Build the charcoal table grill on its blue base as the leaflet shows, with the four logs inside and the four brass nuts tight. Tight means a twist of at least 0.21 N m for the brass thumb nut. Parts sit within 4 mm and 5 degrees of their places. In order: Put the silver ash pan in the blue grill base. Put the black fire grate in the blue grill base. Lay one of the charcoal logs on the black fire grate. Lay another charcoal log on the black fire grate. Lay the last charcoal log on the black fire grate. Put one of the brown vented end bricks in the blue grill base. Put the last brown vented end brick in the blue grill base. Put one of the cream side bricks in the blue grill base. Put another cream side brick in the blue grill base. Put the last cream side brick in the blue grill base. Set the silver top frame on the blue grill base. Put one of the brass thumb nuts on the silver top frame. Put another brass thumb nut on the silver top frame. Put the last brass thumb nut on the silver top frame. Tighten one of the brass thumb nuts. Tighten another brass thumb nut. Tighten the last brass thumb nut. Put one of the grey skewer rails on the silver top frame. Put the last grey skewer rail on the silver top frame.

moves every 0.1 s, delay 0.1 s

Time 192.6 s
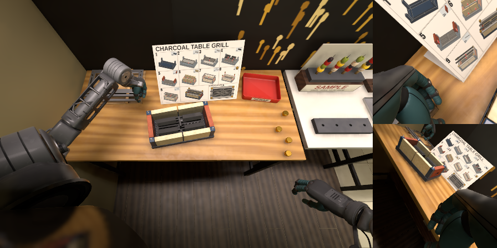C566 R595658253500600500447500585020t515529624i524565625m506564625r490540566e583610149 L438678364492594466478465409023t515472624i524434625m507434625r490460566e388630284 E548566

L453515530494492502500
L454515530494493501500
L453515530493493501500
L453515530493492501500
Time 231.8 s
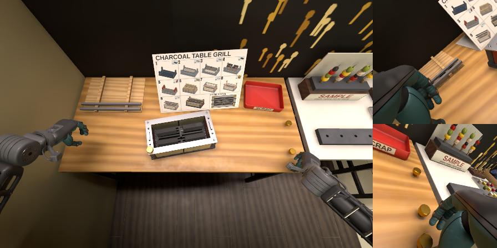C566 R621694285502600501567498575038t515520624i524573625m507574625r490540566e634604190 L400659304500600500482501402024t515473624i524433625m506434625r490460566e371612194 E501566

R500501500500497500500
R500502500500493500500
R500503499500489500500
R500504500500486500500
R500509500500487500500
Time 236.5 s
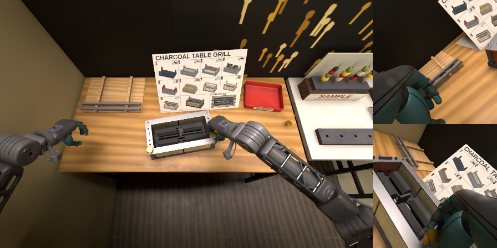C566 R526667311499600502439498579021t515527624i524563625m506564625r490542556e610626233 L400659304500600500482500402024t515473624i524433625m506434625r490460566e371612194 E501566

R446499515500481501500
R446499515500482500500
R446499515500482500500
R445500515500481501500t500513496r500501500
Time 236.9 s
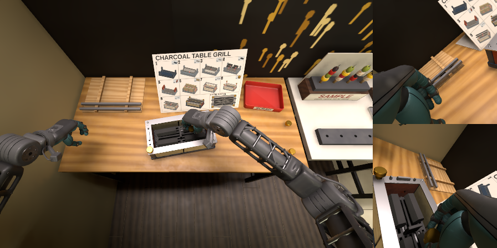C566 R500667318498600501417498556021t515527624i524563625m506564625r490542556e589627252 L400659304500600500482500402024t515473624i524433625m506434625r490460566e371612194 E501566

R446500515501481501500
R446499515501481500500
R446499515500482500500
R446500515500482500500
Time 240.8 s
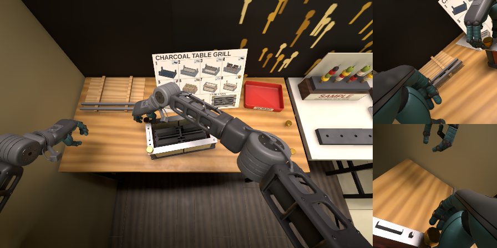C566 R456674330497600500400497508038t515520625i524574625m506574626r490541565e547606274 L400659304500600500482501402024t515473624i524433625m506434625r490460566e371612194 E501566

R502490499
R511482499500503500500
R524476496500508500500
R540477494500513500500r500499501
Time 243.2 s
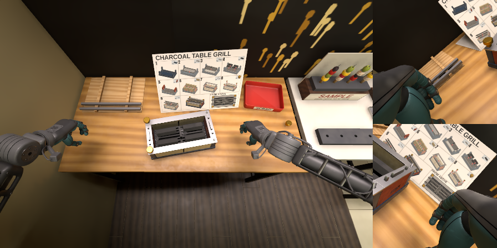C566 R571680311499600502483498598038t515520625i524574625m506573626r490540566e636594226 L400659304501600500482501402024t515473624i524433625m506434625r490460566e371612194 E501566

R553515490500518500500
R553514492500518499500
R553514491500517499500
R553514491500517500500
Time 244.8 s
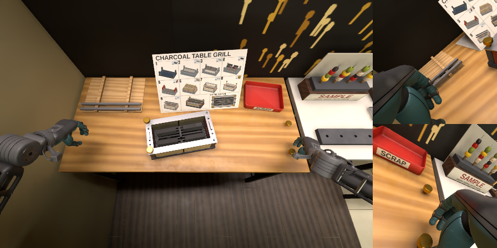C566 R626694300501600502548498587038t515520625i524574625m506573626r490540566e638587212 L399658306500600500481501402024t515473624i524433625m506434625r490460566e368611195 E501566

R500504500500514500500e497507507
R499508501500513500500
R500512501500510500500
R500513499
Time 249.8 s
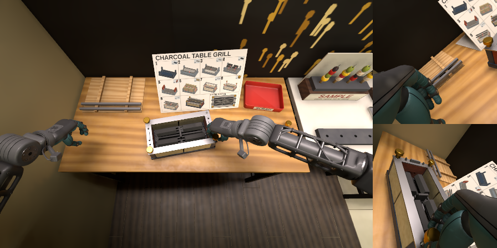C566 R530670309498600501417498556020t515529625i524564625m506564625r490543556e624597248 L400659304500600500482501402024t515473624i524433625m506434625r490460566e371612194 E501566

hold
hold
R501503500
R501505500
R500506500t499516495m500490496
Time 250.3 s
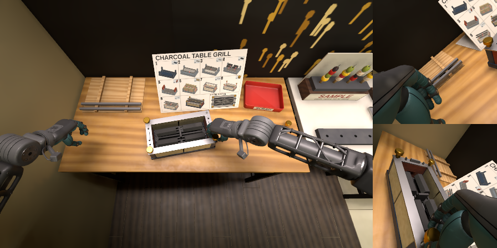C566 R531672309498600501418498556020t515529625i524564625m506564625r490543556e624598247 L400659304500600500482501402024t515473624i524433625m506434625r490460566e371612194 E501566

R500504501
R500502500
R500500498
hold
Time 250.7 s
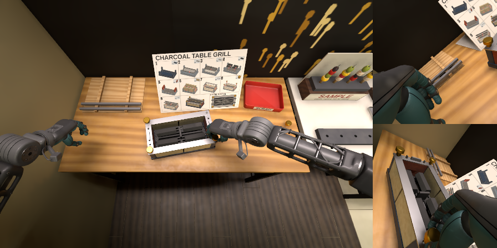C566 R531673309498600501418498556020t514529625i524564625m506564625r490543556e624598247 L400659304500600500482501402024t515473624i524433625m506434625r490460566e371612194 E501566

R501500500
R501501500
R500502501
R500503501
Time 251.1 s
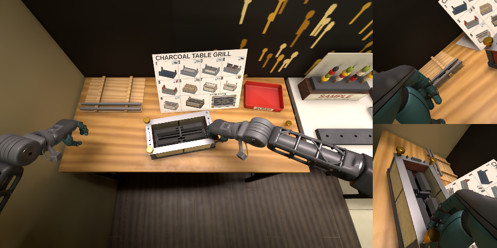C566 R531673309498600501418498556020t514529625i524564625m506564625r490543556e624598247 L400659304500600500482501402024t515473624i524433625m506434625r490460566e371612194 E501566

R499504500
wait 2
Rt501516496
hold
Rt501512497i499496499m500493497
Rt500504499i500499500m500497499
Rt500499500i500501500m500501500
Rt500497500i500503500m500503500
Rt500495500i500505500m500505500
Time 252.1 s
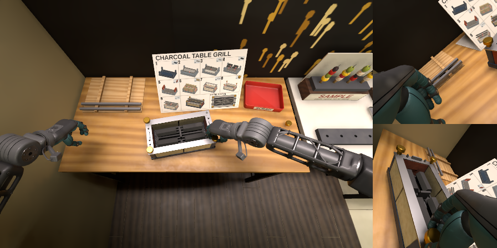C566 R530674309498600501418498556023t514527625i524565625m506565626r490543556e623599247 L400659304500600500482501402024t515473624i524433625m506434625r490460566e371612194 E501566

Rt500492500i500509500m500509500r500498504
Rt501495500i500506500m500506500r500497506
Rr500498508
hold
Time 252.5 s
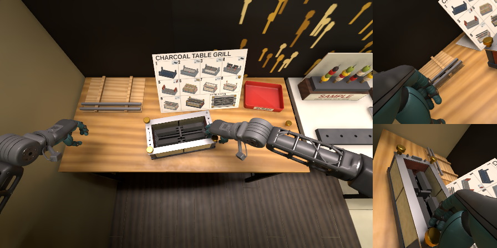C566 R531674309498600501418498556038t515520625i524573625m506573625r490540561e623599247 L400659304500600500482501402024t515473624i524433625m506434625r490460566e371612194 E501566

Rr500500504
hold
hold
R500499501
R500493501
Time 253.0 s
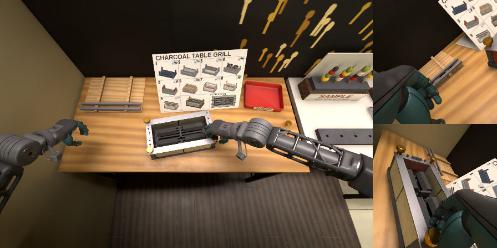C566 R531674309498600501418498556038t515520625i524573625m506574625r490540566e623599247 L400659304500600500482501402024t515473624i524433625m506434625r490460566e371612194 E501566

R502486501
R509475502500501500500
R518470505500502500500
R533480510500505500500
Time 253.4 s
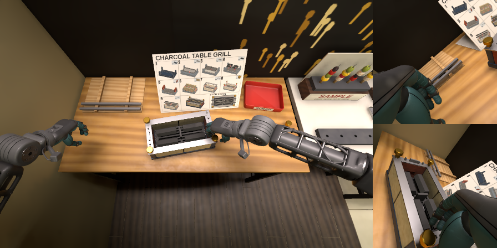C566 R533666310498600501418498557038t515520625i524573625m506574625r490540566e627594246 L400659304500600501482501402024t515473624i524433625m506434625r490460566e371612194 E501566

R545496514499507500500
R551509514499507500500
R551514515500507500500e511490485
R550518515500507500500
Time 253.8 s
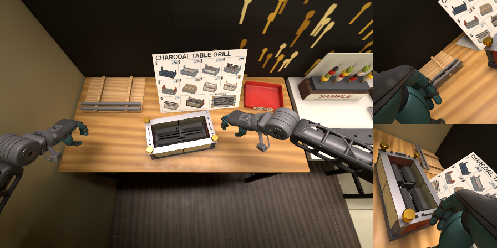C566 R551666315498600501424498565038t515520625i524573625m506574625r490540566e632590239 L400659304501600501482501402024t515473624i524433625m506434625r490460566e371612194 E501566

R550518515500507500500
R549518514500507500500
R549518514501507500500
R549518515501507500500
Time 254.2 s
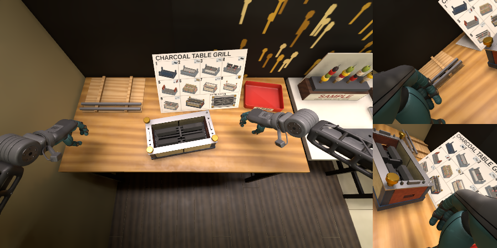C566 R572672320498600501432498573038t515520625i524573625m506574625r490540566e633588232 L399658306501600501481501402024t515473624i524433625m506434625r490460566e368611195 E501566

R550518514500507500500
R550518515500507499500
R549518514500507499500
R549517515500507500500
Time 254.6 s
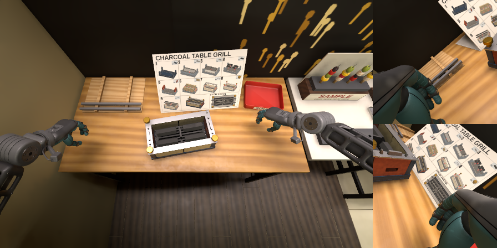C566 R593680326498600502440498580038t515520625i524573625m506574625r490540566e632591232 L399658306501600501481501402024t515473624i524433625m506434625r490460566e368611195 E501566

R549518514500507500500e494510506
R549518514500507500500
R549517515501507499500
R547517514500507499500
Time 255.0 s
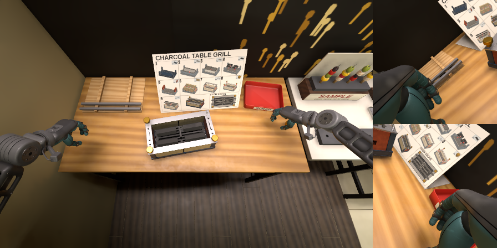C566 R614688334498600502447497585038t515520625i524573625m506574625r490540566e630597237 L400659304500600501482501402024t515473624i524433625m506434625r490460566e371612194 E501566

R542516513500506499500
R531512510500505500500
R520508505
R510504502
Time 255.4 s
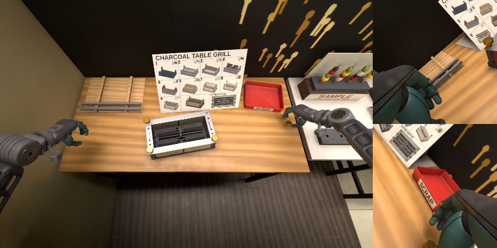C566 R629694339498600502453497588038t515520625i524573625m506574625r490540566e624604243 L400659304500600501482501402024t515473624i524433625m506434625r490460566e371612194 E501566

R504501501501501499500
hold
hold
R499500501500504500500
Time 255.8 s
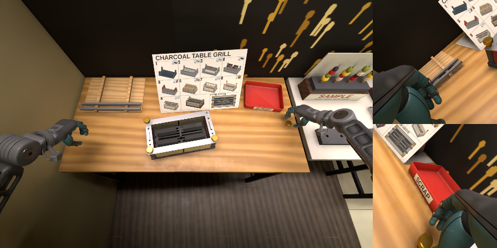C566 R631695339498600503454497589038t515520625i524573625m506574625r490540566e624604243 L400659304500600500482501402024t515473624i524433625m506434625r490460566e371612194 E501566

R499502501499509500500
R500503500499514500500
R500503500500517500500e509489495
R500507500501517500500
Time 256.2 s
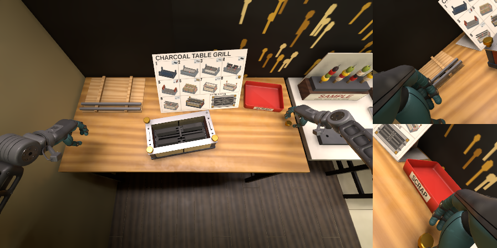C566 R631695339499600502468498595038t515520625i524573625m506574625r490540566e626601241 L400659304500600500482501402024t515473624i524433625m506434625r490460566e371612194 E501566

R500511500501514500500
R499513500500508500500
R499511500
R500507500
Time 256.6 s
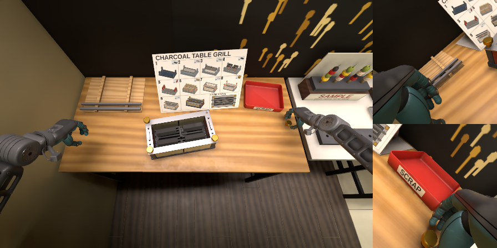C566 R631700339499600502484498599038t515520625i524573625m506574625r490540566e626602242 L400659304500600500482501402024t515473624i524433625m506434625r490460566e371612194 E501566

hold
hold
hold
Rt500506500i500496500m501495500
hold
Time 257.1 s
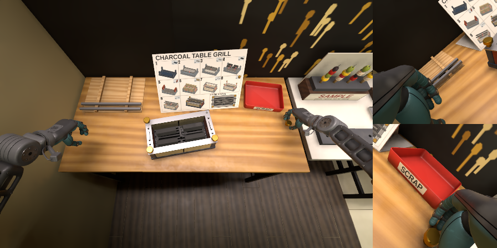C566 R631701339499600502484498599038t515520625i524573625m506573625r490540566e625602242 L400659304500600500482501402024t515473624i524433625m506434625r490460566e371612194 E501566

Rt500506500i500495500m500495500
Rt500506500i500496500m500495500
Rt500506500i500496500m500495500
Rt500506500i500496500m500495500
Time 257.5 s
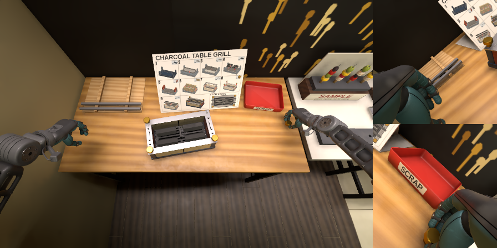C566 R631701339499600502484498599024t515527625i524567625m506566626r490540566e625602242 L400659304500600500482501402024t515473624i524433625m506434625r490460566e371612194 E501566

Rt500500499i500495500m500500499
Rt500506498i499499499m500497498
R500501500t501512497i499497499m500495498r500500498
Rt501514497m500494499r500500497
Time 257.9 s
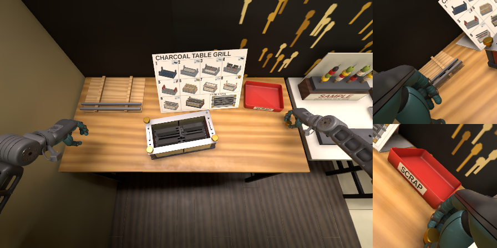C566 R631701339499600502484498599022t515528625i524565625m507565625r490540566e625602242 L400659304500600500482501402024t515473624i524433625m506434625r490460566e371612194 E501566

Ri499496499r500500497
Ri499495499m499494498r500500497
R498498500t501513496i499494498m499493497r500500497
R496493500500499500500t501515496i499493498m500492497r500500497
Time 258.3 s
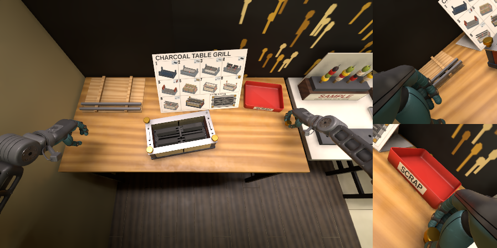C566 R631701339499600502484498599021t515529625i523565625m506565626r490540562e625602242 L400659304500600500482501402024t515473624i524433625m506434625r490460566e371612194 E501566

R488487501500496500500r500500497
R477484501500491500500r500501497
R464484502500487500500
R454485502500484500500
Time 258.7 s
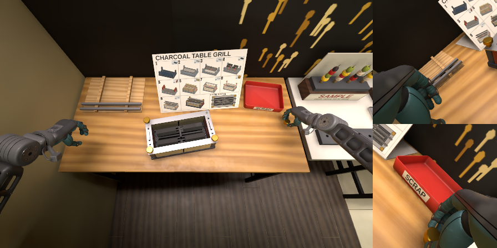C566 R624696339499600502476497597021t515529625i524565625m507565625r490541558e628598241 L400659304501600500482501402024t515473624i524433625m506434625r490460566e371612194 E501566

R450485502500482500500r500501499e500494505
R449485502500481500500e498494508
R449485502500481500500e497495509
R448485502499482501500r500501499
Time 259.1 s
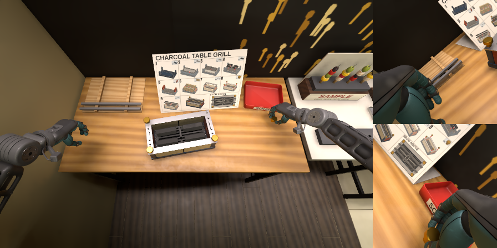C566 R603689339499600502453497588021t515529625i524565625m507565625r490542557e626595241 L399658306500600500481501402024t515473624i524433625m506434625r490460566e368611195 E501566

R449485502499482501500
R449485503500481500500
R449485503500481500500
R448485502500482500500
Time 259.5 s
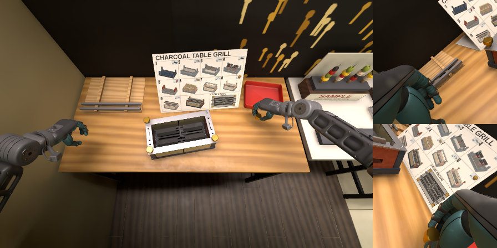C566 R581683341498600502429498571021t515529625i524565625m507565625r490543556e624597249 L400659304500600500482501402024t515473624i524433625m506434625r490460566e371612194 E501566

R448485502500482500500e485500519
R449485502500482501500e482499522
R450485503500482501500
R449486502500482500500
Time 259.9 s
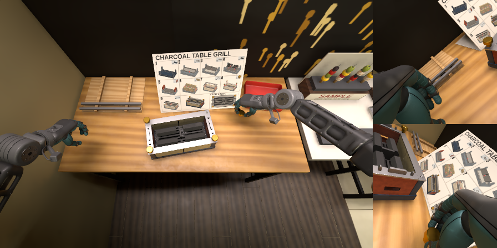C566 R560677342497600501413497550021t515529625i524565625m507565625r490543556e616597257 L400659304500600500482501402024t515473624i524433625m506434625r490460566e371612194 E501566

R449486502500481500500
R449485502499481500500
R451486502500482500500e469499524
R452488502500483500500e468497522
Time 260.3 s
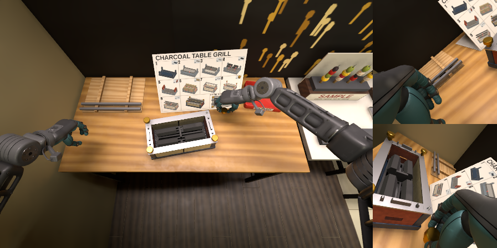C566 R538671343497600500403497524021t515529625i524565625m507565625r490543556e604598267 L400659304500600500482500402024t515473624i524433625m506434625r490460566e371612194 E501566

R463495501500487500500
R476502501500492500500
R490506500500496500500
R496504500
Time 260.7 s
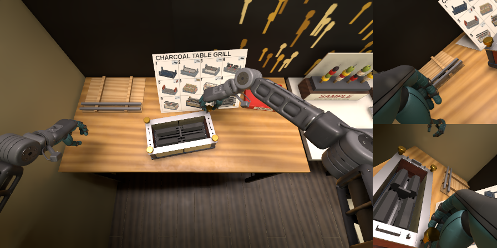C566 R525670343497600500400497508021t515529625i524565625m507565625r490543556e595598272 L400659304500600500482501402024t515473624i524433625m506434625r490460566e371612194 E501566

hold
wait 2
R501500500
hold
R501500500
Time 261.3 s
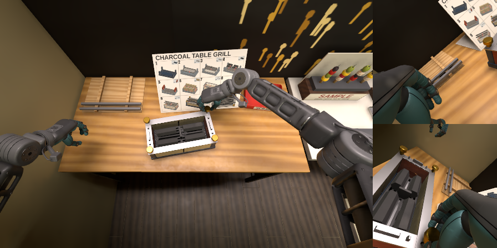C566 R524670343497600500400497507021t515529625i524565625m507565625r490543556e595599272 L400659304500600500482501402024t515473624i524433625m506434625r490460566e371612194 E501566

R501500501
hold
hold
hold
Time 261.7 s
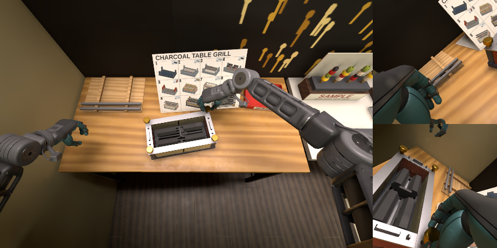C566 R524670343497600500400497507021t515529625i524565625m507565625r490543556e595599272 L400659304500600500482501402024t515473624i524433625m506434625r490460566e371612194 E501566

R500502500
R500504500
R500504500
R500503501
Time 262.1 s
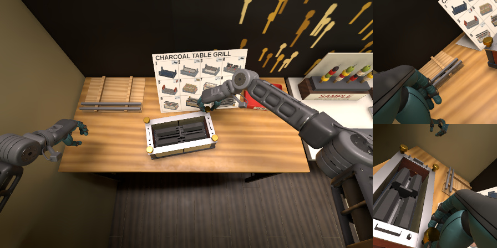C566 R524672343497600500400497507021t515529625i524565625m507565625r490543556e594599272 L400659304500600500482501402024t515473624i524433625m506434625r490460566e371612194 E501566

R500502500
R500501498
R501500498
R502500499
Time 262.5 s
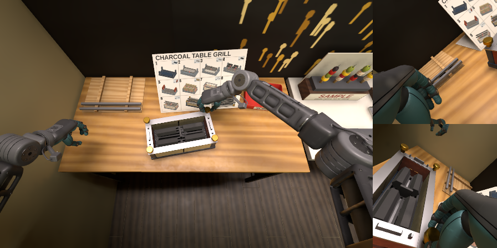C566 R524672343497600500400497507021t515529625i524565625m507565625r490543556e594600271 L400659304500600501482501402024t515473624i524433625m506434625r490460566e371612194 E501566

R501501500
R500502501
R500503501
R500504500
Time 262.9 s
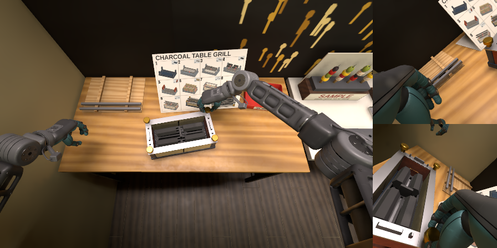C566 R525673343497600500400497507020t515530625i524565625m507565625r490543556e594600271 L400659304500600500482501402024t515473624i524433625m506434625r490460566e371612194 E501566

hold
R500501500
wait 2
Rt500508498i500497499m500496499 L507501503500496500500t500507500i499493500m500493500
Rt499500500i500499500m500499500 L515501507500491500500
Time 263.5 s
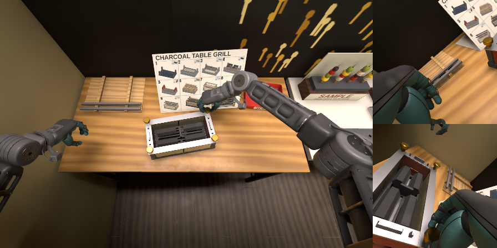C566 R524674343497600500400497507021t515529625i524565625m507565625r490543556e594600271 L400659304500600500483501402025t515473624i524433625m506433625r490460566e371613194 E501566

Rt500498500i500502500m500502500 L529503512500483500500
Rt500496500i500504500m500504500 L539503517500475500500
R500501500500497500500t500491500i500510500m500509500r500499502 L547503521500470500500
R499500500500494500500i500508500m500509499r500499505 L550502523501469500500
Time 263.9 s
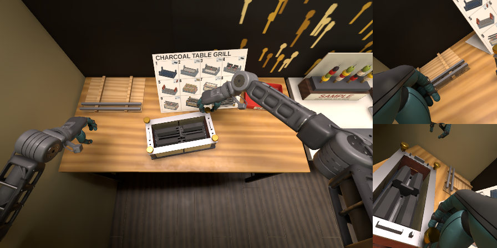C566 R525674343497600500400497507028t515526625i524569625m507569626r490543556e593600272 L413660310501600500511500401038t515479624i523427625m506427625r490460566e381626205 E501566

R499500500500488500500t500496499i500503500m500504499r500499505 L551502524501469501500
R500500500500483500500i500499500r500499506 L551503523501469501500
R500500501500479500500m500498500r500499505 L550504523501468501500
R500499501500478500500r500499504 L550506523501468501500
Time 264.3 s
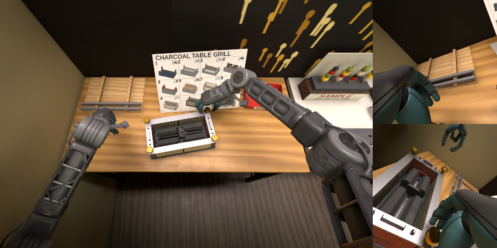C566 R524674343497600499401497487039t515520624i524574625m507574625r490541563e585601274 L434661320500600502554501416038t515480624i523427625m506427625r490460566e406640225 E501566

R500499500500485500500 L549511523500470501500
L545516520500473501500
L533520513500480501500
L520521508501487501500
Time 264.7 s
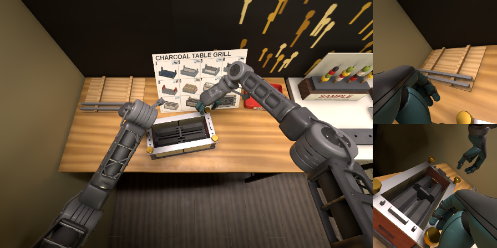C566 R525674343497600499405497470038t515520624i524573625m507573625r490540566e580600276 L454666329499600502583502445038t515480624i523427625m506427625r490460566e431642239 E501566

L509519504501494500500
L504516502500498500500
L501509501500499500500
hold
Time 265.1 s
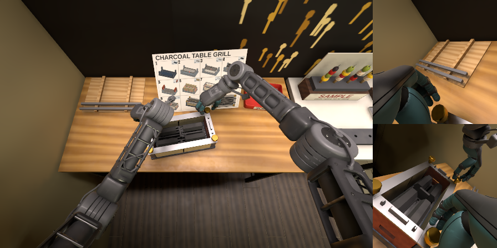C566 R524674343497600499405497470038t515520624i524573625m507573625r490540566e580600276 L458673331498600502588503453038t515480624i523427625m506427625r490460566e435641240 E501566

hold
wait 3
R499500500
hold
hold
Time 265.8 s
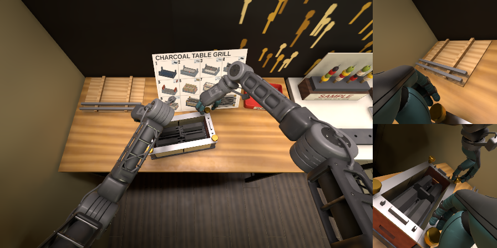C566 R524674343497600499405497470038t515520624i524573625m507573625r490540566e580600276 L458673331498600502588503453038t515480624i523427625m506427625r490460566e435642240 E501566

hold
Rt500504500i500495500m500496500 Lt500496500i500504500m500505500
hold
Ri500495500m500496500 L500501500500501500500m500505500
Rt500503500i500495500m500496500 Lt500497500i500503500m500505500
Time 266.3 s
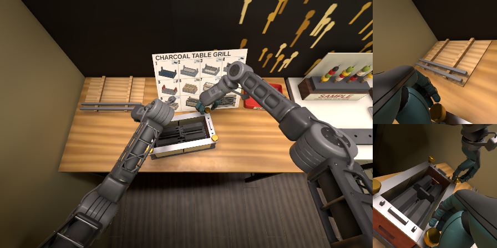C566 R524674343497600499405497470031t515523624i524569625m507570625r490540566e580600276 L458673331498600502588503453031t515476624i523430625m506431625r490460566e435642240 E501566

R500500500500502500500t500503500i500495500m500496500 L500500499500503500500i500503500m500505500
R500500500500507500500t500503500i500495500m500496500 L500499500500507499500t500497500i500503500m500505500
R500500500500519500500t500503500i500495500m500496500e526499492 L500500500500519499500t500497501i500503501m501500500e478501492
R501500500500532500500t500499501i499500500m500496501 L500500500500532500500i500503501m500499500e460499490
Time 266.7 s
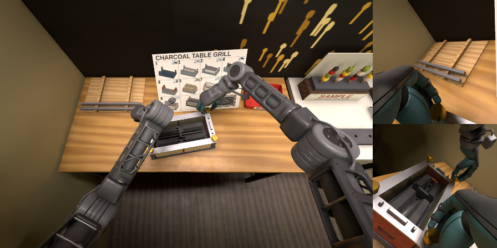C566 R524674343497600499403497478024t515526624i524564626m507565625r490540566e585600275 L458673331499600502584502445025t515474624i523433625m506435626r490460566e431642238 E501566

R501500500500539500500t501500500i499498499m499500500 L500500499500540500500t500501500i500504500
R501501500500541500500t501508498i499495498m499497498r500500499 L500501499500541500500t500498499i500502499m500501499
R501500500500538500500t502515496i499491498m499494497r500500497 L500500500500539500500t500490498i500504499m500504499r500500499e458491490
R501500500500533500500t502518495i499490497m500491497 L501500500500534499500t501484496i499508498m500507498r500500497
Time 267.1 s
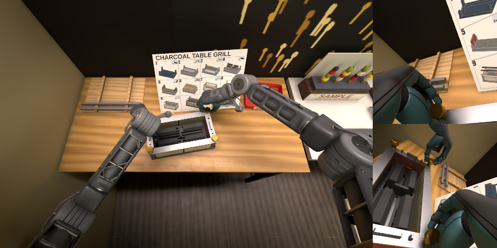C566 R524674343498600500405498532022t514527624i524563625m506564625r490540565e600598269 L458673330499600503542503409024t516473624i524434626m506435625r490460566e413640233 E501566

R501500500500529500500i498489497r500500497 L500500500500530499500t501481495i499511497m500509497
R501500500501528500500t503517495i498489497m500491497r500500497 L500500500500528499500t500484495i499510497m500508497r500500497
R501500500500529500500 L500500500500529499500t500487497i499508498m500506498r500500497
R501500499500529500500r500500497 L500500500500530499500r500500497
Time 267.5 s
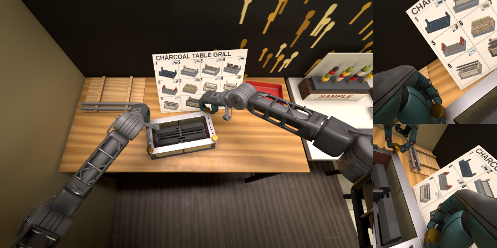C566 R524674343499600501424498564020t514528624i524562626m506564625r490540561e604595268 L458674330500600503504503400021t516471624i524436626m506436625r490460563e403636232 E501566

R501500499500530500500 L500500500500530500500r500500497
R500500500500534500500r500501497 L501500500500534500500t501485495m499507497r500499497
R500500500500540500500 L501501500499540499500t501483495i498509497m499508497
R500500500500544499500 L500500499499544499500t501487497i499507498m500506498r500499498
